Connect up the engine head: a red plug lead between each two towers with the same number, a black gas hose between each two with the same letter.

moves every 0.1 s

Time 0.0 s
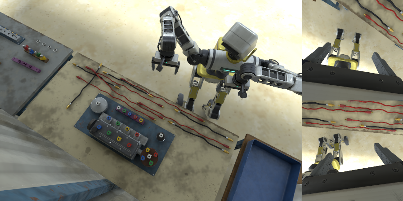C567 R517703382500600500402500520110e523674449 L607720358500600500402500520110e677678347

hold
R500498500 L500498500
R500493500e500493500 L500493500e500493500
R500486500e500485500 L500486500e500485500
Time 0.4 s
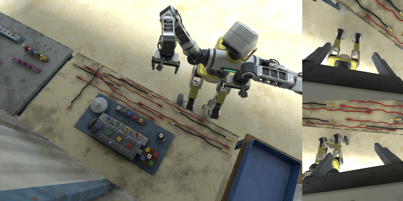C567 R517702381500600500402500520110e523673449 L607719358500600500402500520110e677677347

R500479500e500480500 L500479500e500480500
R500475500e501478499 L500474500e500478501
R500475500e501478499 L500475500e500478501
R500478500e500479500 L500479500e500479500
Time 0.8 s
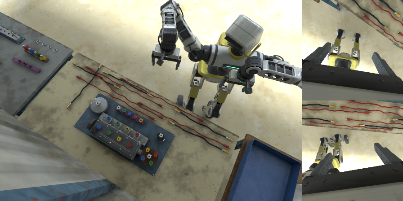C567 R517690382500600500402500520110e523663448 L607707358500600500402500520110e677667347

R500480500e500479500 L500481500e500480500
R500481500e500480500 L500481500e500480500
R500481500e500480500 L500480500e500480500
R500480500e500480500 L500479500e500480500
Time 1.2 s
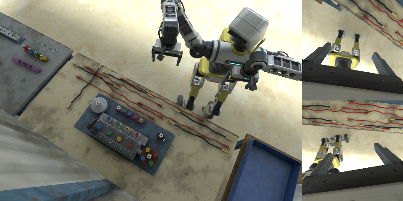C567 R517682382500600500402500520110e523654448 L607698358500600500402500520110e677658347

R500480500e500480500 L500480500e500480500
R500480500e500480500 L500481500e500480500
R500481500e499480500 L500481500e500480500
R500484500e498481501 L500484500e500481499
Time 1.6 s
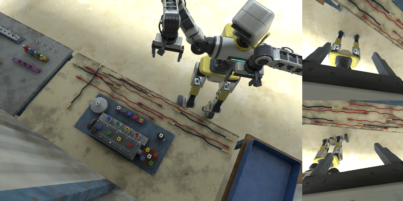C567 R517673382500600500402500520110e523645448 L607690358500600500402500520110e677650347

R500490500e498486502 L500490500e501485498
hold
hold
hold
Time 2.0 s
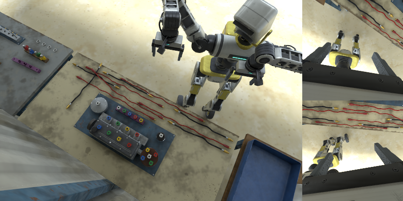C567 R517672382500600500402500520110e523642449 L607689358500600500402500520110e677646347

hold
hold
hold
L499500502501500501500
L497501505503499502500
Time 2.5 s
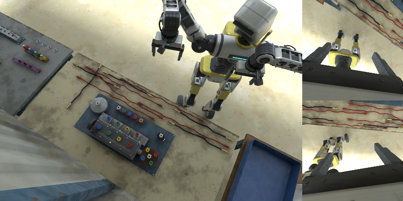C567 R517671382500600500402500520110e523642449 L607688359499600500402499520110e677646347

L496502508506497503500e503501499
L494502511509496505500e504501500
L492502514511495506500e506502499
L489501518514493507500e507502498
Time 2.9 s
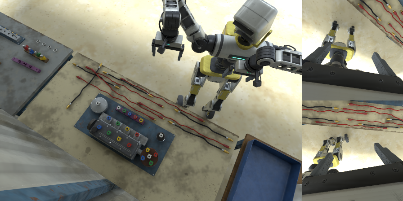C567 R517671382500600500402500520110e523642449 L603689364491598515401489512110e679647346

L487499521517490509500e508503497
L485496523520488510500e510504497
L483492523523487510500e511505497
L480487522525484510500e511505497
